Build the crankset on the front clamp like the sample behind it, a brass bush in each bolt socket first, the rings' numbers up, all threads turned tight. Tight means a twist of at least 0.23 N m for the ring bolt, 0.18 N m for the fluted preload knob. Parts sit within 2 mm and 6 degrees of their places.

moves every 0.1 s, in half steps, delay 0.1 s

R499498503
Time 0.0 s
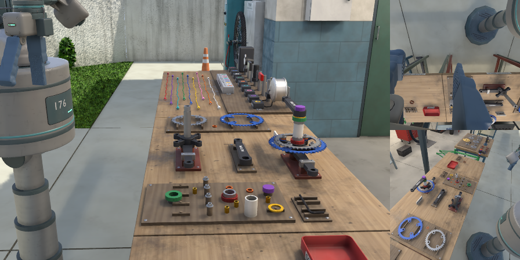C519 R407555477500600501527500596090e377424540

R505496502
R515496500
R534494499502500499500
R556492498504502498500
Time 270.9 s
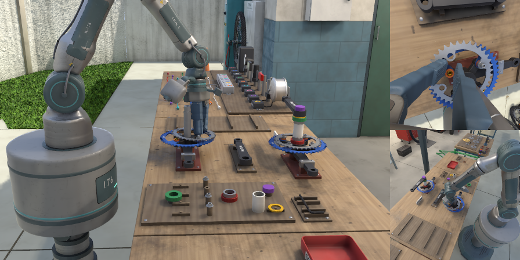C519 R501620580504598480456483412018e437485578

hold
R497498499
R497498499500500500504
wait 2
R497496497
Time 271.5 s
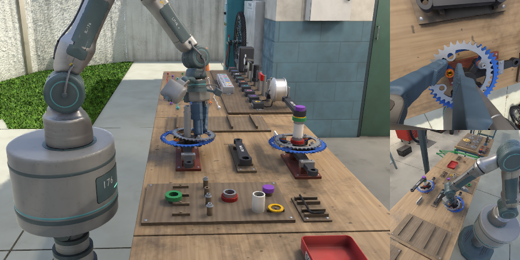C519 R501620581504598480456483412020e437485578

R497494497
R497490499
R497484503500498500500
R495478515496496506503
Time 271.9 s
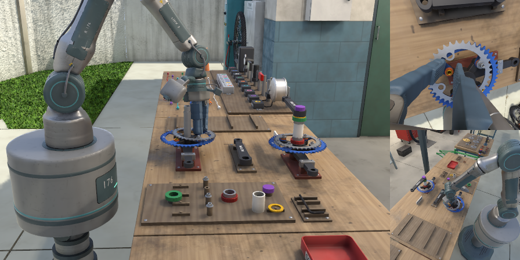C519 R500619580504598480456483412022e436485577

R494476526491494515500
R491482536483492522500
R491490541480490526500
R490496539482490525500
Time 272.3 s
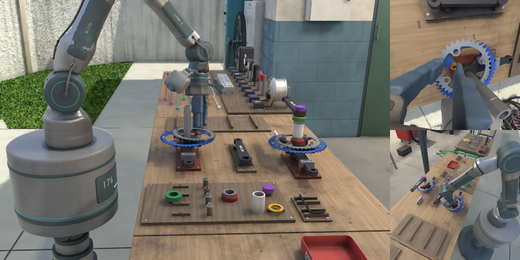C519 R500615585496596473462474411025e438486581

R492496532485492521500
R493496520488494514500
R494498511492496508500
R496498506
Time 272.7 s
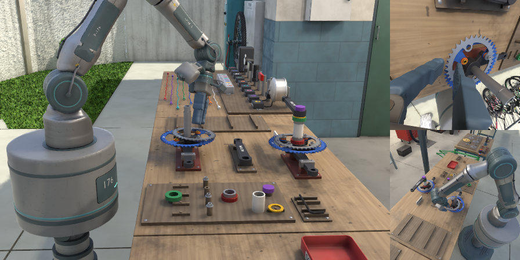C519 R499615592483591461473458413025e445491589

hold
hold
hold
hold
hold
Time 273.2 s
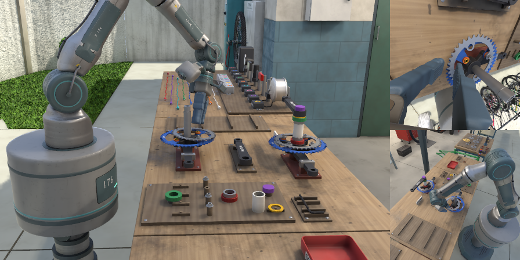C519 R498615593483590460474457414025e445492590

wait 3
R500502494501500502500
R502508490
R507516486
R507518486502500499500
R504516488
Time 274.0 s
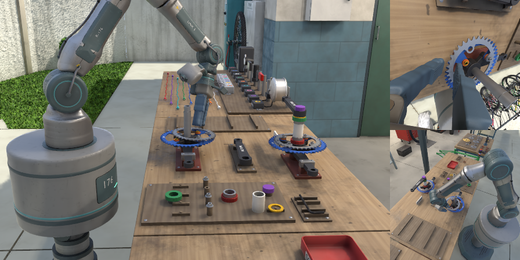C519 R499616592482590460474457414025e447493590

R499510492
R497504497
R498500501
hold
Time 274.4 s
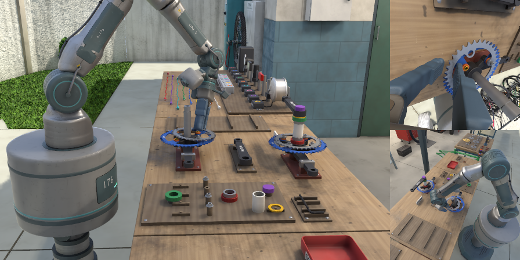C519 R500620590482590461474457413025e449494589

hold
R497496499500500500483
hold
hold
hold
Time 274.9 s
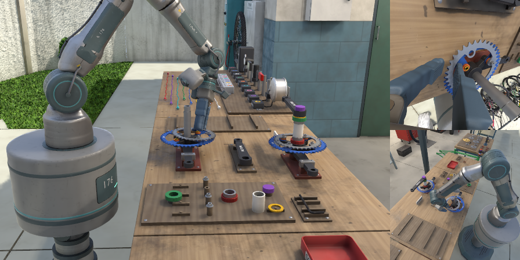C519 R500620591482590461474457413025e449494589

hold
hold
R497500499502500499494
hold
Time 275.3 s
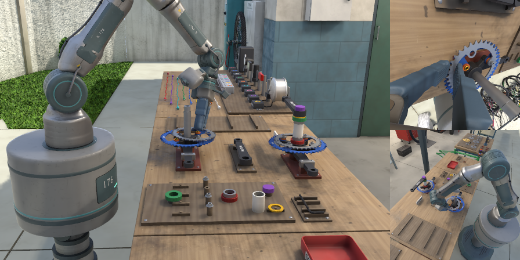C519 R500619591482590461475457413013e449494590

hold
hold
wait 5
R499494498504500498500
R499492498506500500500
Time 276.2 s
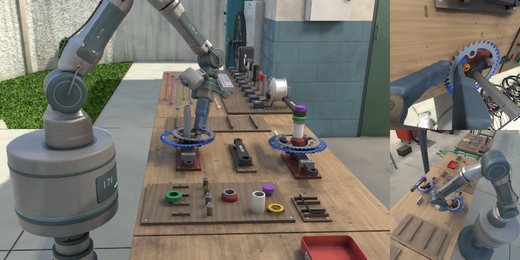C519 R500620591482590461475457413013e449494590

R497490499509500501500
R497490499509500501500
R493492499506496500500
R490494498504490500500
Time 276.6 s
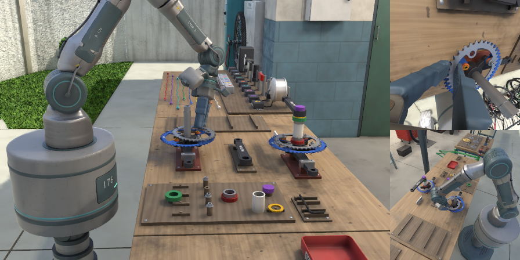C519 R500618591482592466475462411013e448493587

R487496499502488499500
R488498498502488499500
R486498497500488500500
R486498497500488500500
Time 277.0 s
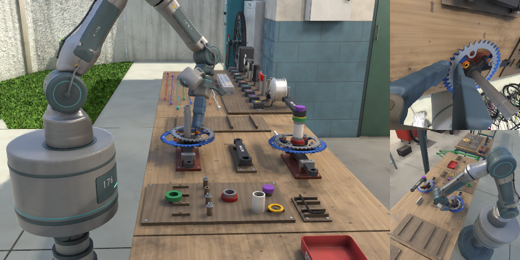C519 R498618591485593466482464409013e445491587

R486496497502488499500
R488496496502488499500
R488496496502488499500
R488498496500488500500
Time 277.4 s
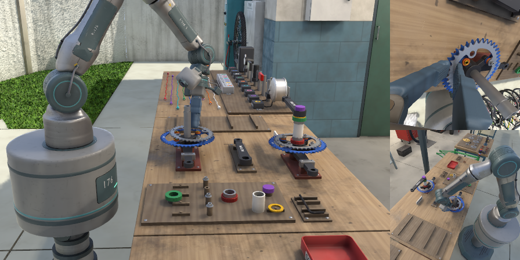C519 R496618590488593465490464407013e442489587

R488498496500488500500
R487498495500488500500
R487496495502488499500
R487496495502488499500
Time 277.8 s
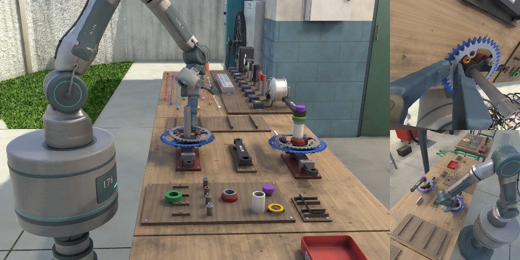C519 R494618590492593464498464407013e439488586

R487498495502488499500
R487498495500488500500
R487498495501488502500
R489496494502488499500
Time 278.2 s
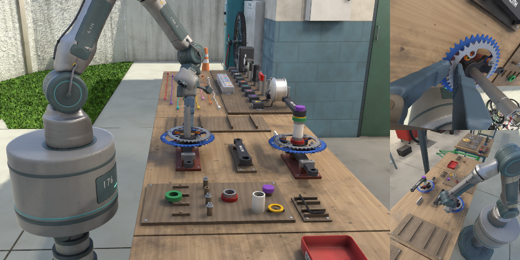C519 R491617589496593465506465407013e436486586

R489498494502488499500
R489498494500488500500
R489498494500488500500
R490498496502490499500
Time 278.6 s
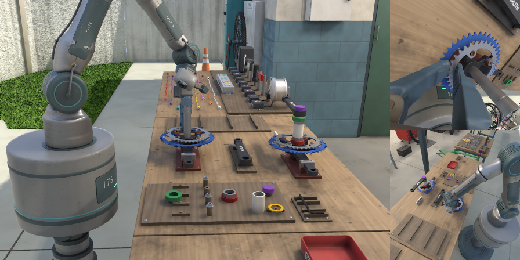C519 R489617588499594465515465407013e433485585

R494496496
R497498497
hold
hold
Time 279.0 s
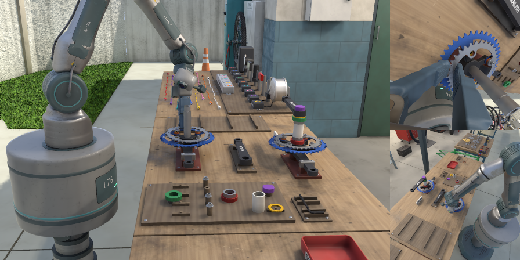C519 R488617588501594466519466408013e432484584

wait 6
R497500499497498499500
R497502499
R497502499497500499500
R497502499499500498500
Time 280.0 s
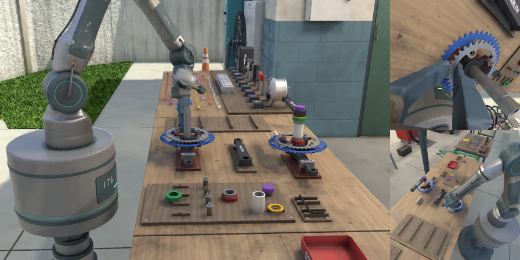C519 R488618588502593464519464409013e432484585

R495500498499498498500
R495500498
R497500499500502500500
R500502500500504500500
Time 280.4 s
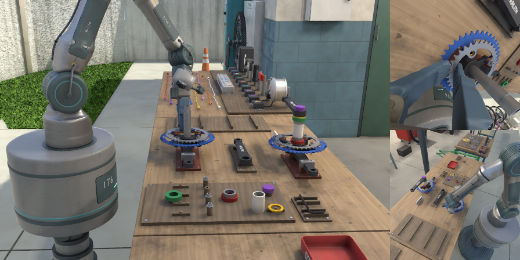C519 R488618588503593463519463409013e432484585

hold
R497498499500500500500
R499500498
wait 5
R499502498
hold
hold
hold
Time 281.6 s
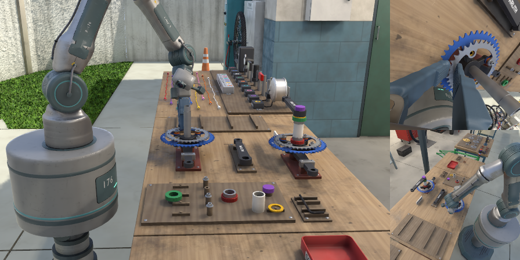C519 R488618588503593462518462409013e432484585

hold
R497500499
R497498499
R497498499501498502500
hold
R497498499500500500500
R496500502499500498500
hold
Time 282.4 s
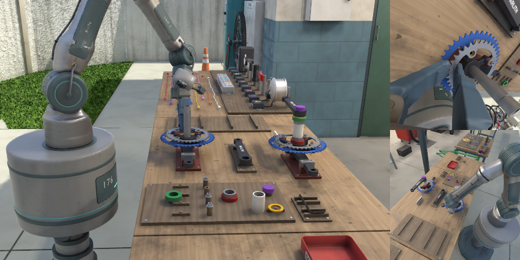C519 R488618588502593462519463409013e432484585

R496498500
hold
R497500497
hold
R498498496
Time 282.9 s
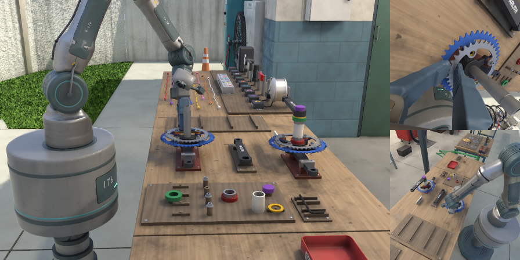C519 R488618588503592462518462409013e432484586

R499498498
hold
R499500498499500498500
hold
